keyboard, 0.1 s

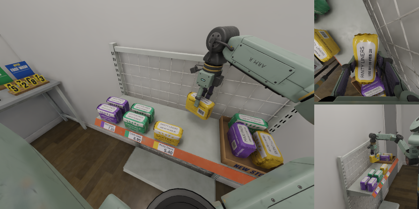R 203 302 383, 0 100 0, 78 0 63, 48. Base. Camera 457, 0 65 76, 100 0 0

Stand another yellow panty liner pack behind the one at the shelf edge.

> a10 r3 s2 e11 x1
